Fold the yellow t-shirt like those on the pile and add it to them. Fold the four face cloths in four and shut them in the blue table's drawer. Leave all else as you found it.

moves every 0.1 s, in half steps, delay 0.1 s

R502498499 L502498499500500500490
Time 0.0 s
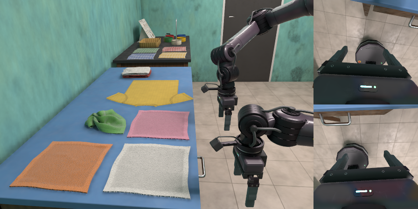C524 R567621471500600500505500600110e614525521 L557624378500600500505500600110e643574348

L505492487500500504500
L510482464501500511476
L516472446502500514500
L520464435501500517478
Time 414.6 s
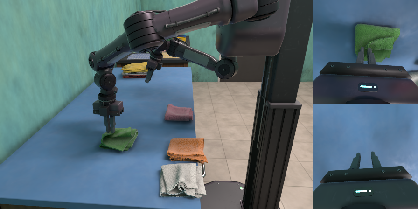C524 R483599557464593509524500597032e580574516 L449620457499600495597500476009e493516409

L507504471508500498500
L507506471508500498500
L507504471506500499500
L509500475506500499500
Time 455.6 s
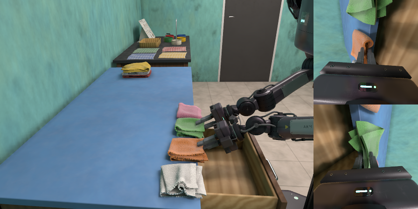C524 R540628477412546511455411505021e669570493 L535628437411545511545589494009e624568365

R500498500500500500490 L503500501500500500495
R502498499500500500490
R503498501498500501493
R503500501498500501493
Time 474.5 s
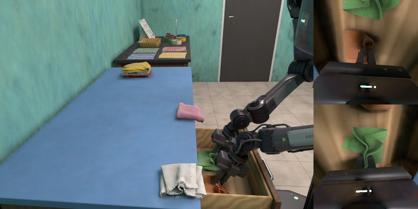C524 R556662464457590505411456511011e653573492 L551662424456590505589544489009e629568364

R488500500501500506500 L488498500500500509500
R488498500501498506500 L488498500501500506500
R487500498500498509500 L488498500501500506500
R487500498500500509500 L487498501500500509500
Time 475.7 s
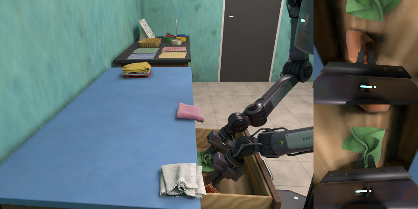C524 R548661463446584506417446510011e648573493 L543662424443582507581558490009e627568365

R488500500 L488498500500500509500
R488498500501500506500 L487498501502500508500
R488498500501500506500 L487498501502500508500
R487498498500500509500 L489496501499500507500
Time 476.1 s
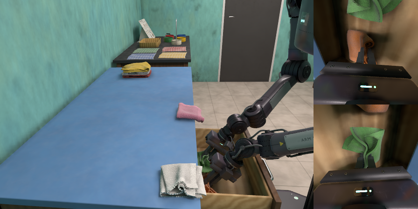C524 R546662462443582507419442509011e646573493 L540662424439579507578562491009e626568366

R487498498 L490498503499500507500
R490498499501500506500 L489498501502500508500
R490498499499500507500 L488498500502500508500
R488498500499500507500 L489498501499500507500
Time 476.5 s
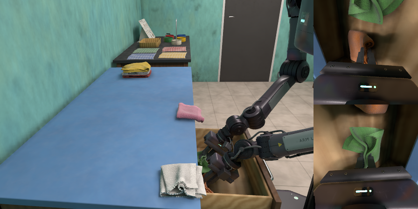C524 R543661462439579507421439509011e644573492 L538661424435576508575565491009e625569367

R488498500501500506500e485500506 L489498501499500507500
R488498500502500508500e483500507 L489498501500500509500
R488500500e486500503 L488498502502500508500
R490498499499500507500e487500501 L489498501501500506500
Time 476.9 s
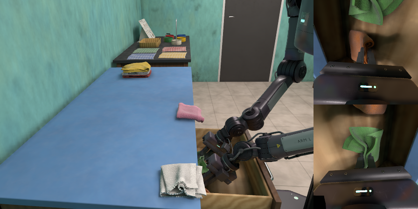C524 R540661462437577508424436509011e641573493 L535661424432573508572569491009e624569369

R492496498499500507500 L491496500501500506500
L497496502500500504500
hold
R501498502500500504500
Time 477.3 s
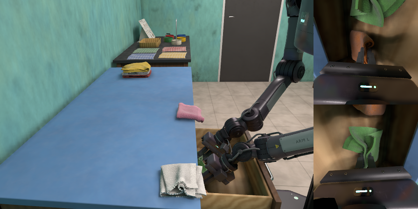C524 R539661461435575507425434509011e641573493 L534661424430571508571570492009e623569369

hold
R501500502
hold
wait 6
R503494501500500500510 L504496500500500500511
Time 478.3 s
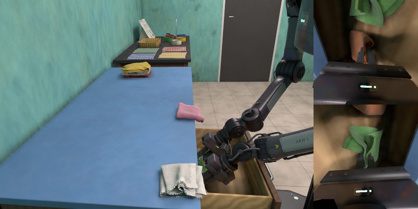C524 R539661461434575507426434509011e641573493 L534661424430571508571570492009e624569369

R507490501502500499519 L509492500499500498521
R510490501500500500500 L510492501
R510494501 L510494501
R505496502 L507496501
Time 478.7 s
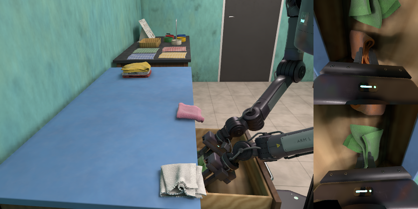C524 R540660461435576507425435509012e643573494 L535660424431572508572569491030e625569368

R504498503
R510498501 L509498500
R518498499500500500500 L518498499502500499500
R526496497 L525496500
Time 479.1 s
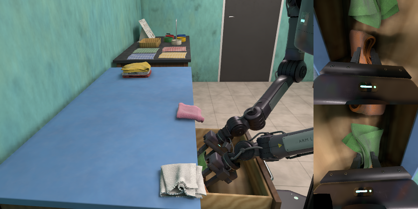C524 R542660461435575507425434509030e644573494 L537660424431572508571569491030e626569367

R529496498501500497500 L529494498499500498500
R529492498 L530490497
R529488498499500498500 L529488498499500498500
R527482499498500497500 L527484499500500496500
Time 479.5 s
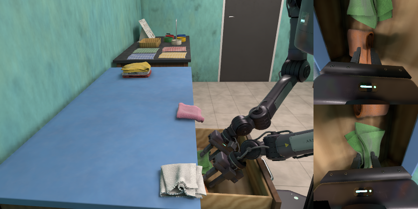C524 R548658461436576508424435509030e650573496 L543659423432573508572568491030e629568364

R524478498 L522478499
R521478497501500497500 L521476497499500498500
R520476498501500497500 L519476497499500498500
R516478500 L516478500499500498500
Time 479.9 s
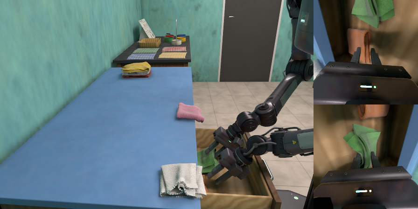C524 R552654460438578507423437509030e654573497 L548654422434575508574567491030e632566359

R512482500499500498500 L512482500499500498500
R506490499 L507490501
hold
hold
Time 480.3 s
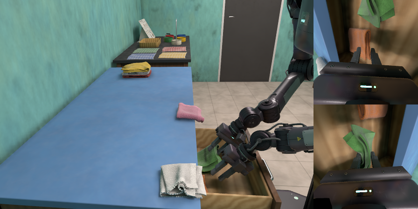C524 R554651460439579507422438509030e656573498 L550651422435575508575566491030e632565358

hold
L501498502
hold
hold
L499498503
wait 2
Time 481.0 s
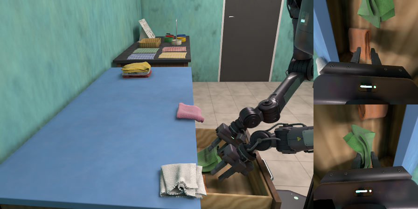C524 R554651460439579507422438509030e656573498 L549651422435575508575566491030e632565358

L503498501
hold
R503498501500500500490
R503500501500500500490
R501502502500500500490
hold
R501500502
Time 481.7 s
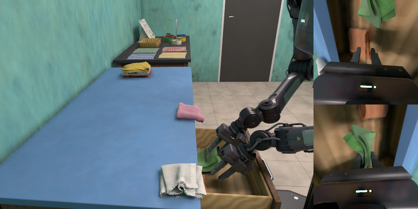C524 R554651460439579507422438509024e656573498 L549651422435575508575566491030e632565358

R503502501500500500490
R503506501500500500490
R501508502500500500490
R499508503
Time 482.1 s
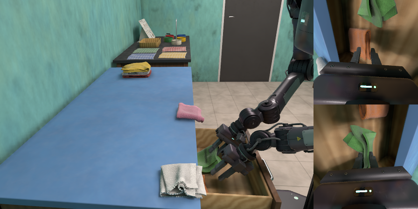C524 R554652460439579507422438509020e655573498 L549651422435575508575566491030e632565358

R499508503500500500491
R499510503500500500493
R497510504500500500494
R497510504500500500494
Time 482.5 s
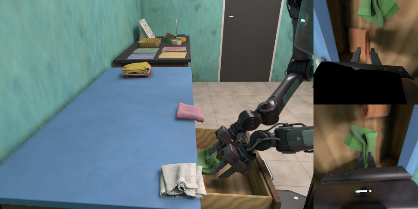C524 R554655460439579507422438509011e654573497 L549651422435575508575566491030e632565358

R497508504498500501494
R497508502498500501495
R497508504
R497508502
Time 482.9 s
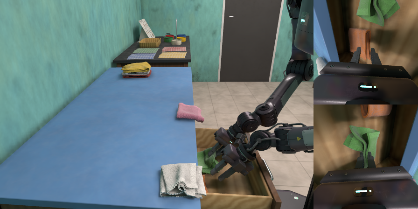C524 R553657460438579507422438509011e653573497 L549651422435575508575566491030e632565358

R495508503
R493506504
R492504502
R491504500
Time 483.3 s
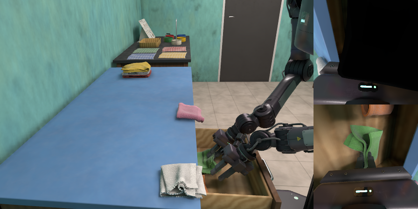C524 R551659461439579507422438509011e651573497 L549651422435575508575566491030e632565358

R492506502
R492504502501500502500
R490502503
R490502503
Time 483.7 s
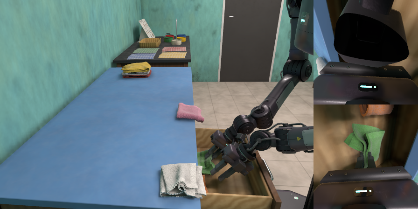C524 R549660461438578507422437509011e649573496 L549651422435575508575566491030e632565358

R490502503
R490502503
R490502503
R490500503499502503500
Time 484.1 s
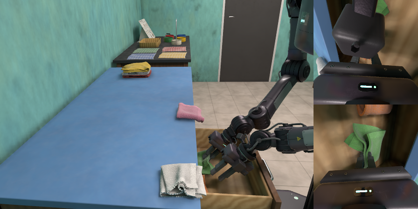C524 R547661461438578507422437509011e646573495 L549651422435575508575566491030e632565358

R492500502
R492500502
R489500501
R489500501499500503500
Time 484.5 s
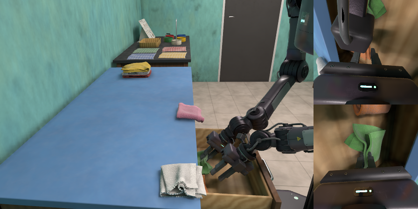C524 R544661462437577508423437509011e644573495 L549651422435575508575566491030e632565358

R489500501
R490500503
R490498503501500502500
R490500503
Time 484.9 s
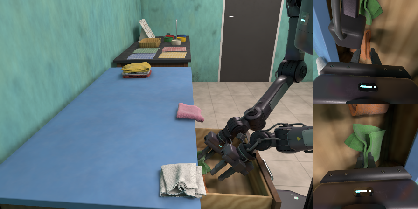C524 R542661462436577508424436509011e642573494 L549651422435575508575566491030e632565358

R490500503
R489498504499500503500
R490498503
hold
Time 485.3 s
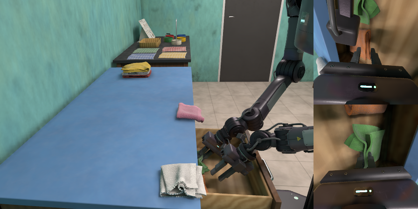C524 R539661462435576508425435509011e640573494 L549651422435575508575566491030e632565358

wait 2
R501500502500500500515
R501498502501500502535
R503496501
R504496500
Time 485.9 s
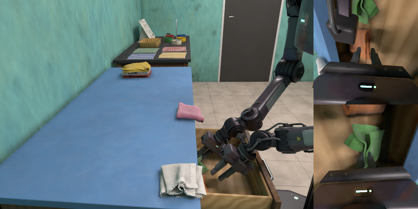C524 R539661462435575508425434509022e640573494 L549651422435575508575566491030e632565358

hold
hold
hold
R507498501498500497500
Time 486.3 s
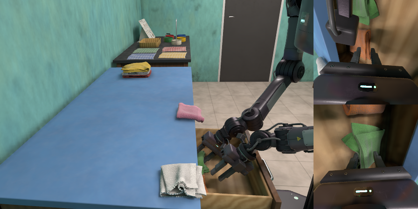C524 R539661462435575508425434509046e641573494 L549651422435575508575566491030e632565358

R535498497498500483500
R561500494496500472500
R561498494496500468500
R546494497497500470500
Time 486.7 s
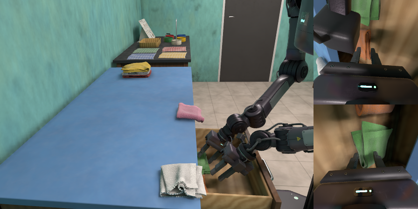C524 R549661461449586506415449510046e646573495 L549651422435575508575566491030e632565358

R524494498497500481500
hold
hold
hold
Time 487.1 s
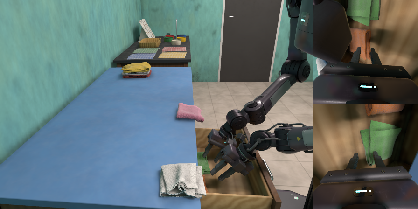C524 R552660461456590505411456511046e647573495 L549651422435575508575566491030e632565358

R505488502502500503500 L504488500500500500497
R510476501501500506500 L506476499
R514472501501500506500 L507470496501500502500
R514468501502500508500 L507468496
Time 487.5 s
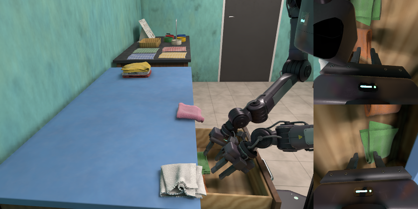C524 R554656461453588506412453510046e650573497 L550647422434575508575566491030e633564355

R514464501501498511500 L507466496499500503500
R515462503501500511500 L504464495499500503491
R514458504501500511500 L505462493
R513454507501500511503e527498512 L504460491499500503496
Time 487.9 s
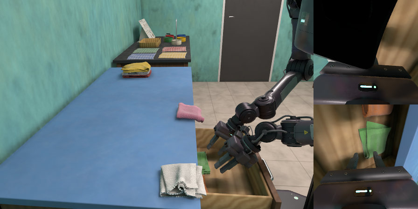C524 R556648461447584506416446509046e656573501 L551639420433574508574567491018e634561351

R512452509502500512500 L502460487
R512450509502500515505 L500458484502498503497
R510448515502500515500 L496458480500498504500
R508448518502500515508 L494460476499500503500
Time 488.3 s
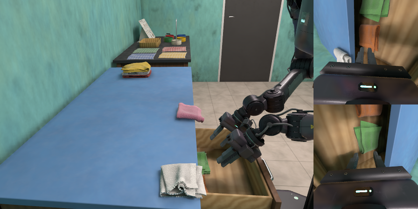C524 R559637463438578507422438509051e662573505 L551630417432573508572569492011e635557346

R508450523502500515500 L487462473499500503500
R508452530502500515504 L484464470500500504496
R509456536502500515500 L480466468
R507460542502500515503 L476468465502500503495e487464468
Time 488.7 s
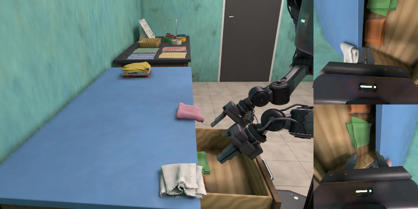C524 R560626469430571508430429508058e668571513 L547623410430571508571570492004e634551339

R508468548503500514500 L472470465
R508474552502502515504 L468472467499500503500
R508482555502502515500 L465476469499500503500
R508486560502500515504 L460478469500500504500
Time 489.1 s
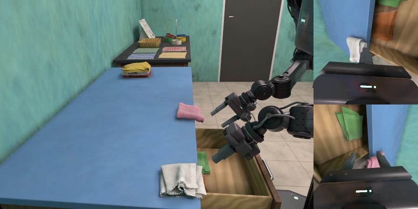C524 R562620480423563510438422507065e673567523 L540617402429570508569572492000e631544334

R508494560501500513500 L458482470
R507498558502500512500 L459486475
R505504554501500511500 L458492478501500502500
R504508553501500511500 L458498482
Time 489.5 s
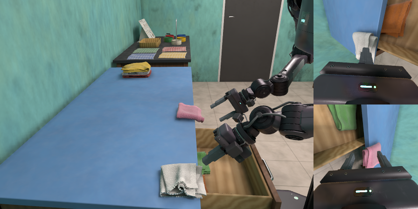C524 R563620493417555510445416506069e676562533 L530614396427568509568573492000e629542332

R503512551500500509500 L463504486499500503500
R501512547501500506500 L466506489
R501514543501500506500 L468512492
R501516538501500506500 L469514494501500502500
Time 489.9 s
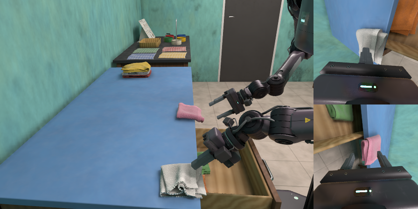C524 R563623503414550510450413505069e676559540 L522616393427567508567574492000e626545335

R501516536501500506500 L475518496
R501516531501500506500 L480518497
R500514530500500504500 L484518500
R500510525500500504500 L487516501
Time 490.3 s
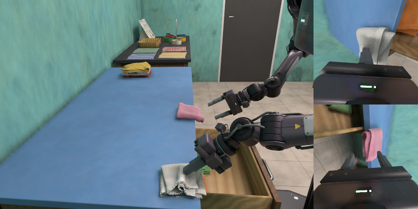C524 R563626510412546510454411505069e676557542 L516620393426567509566574493000e623548338

R502506515 L493510499
hold
hold
hold
hold
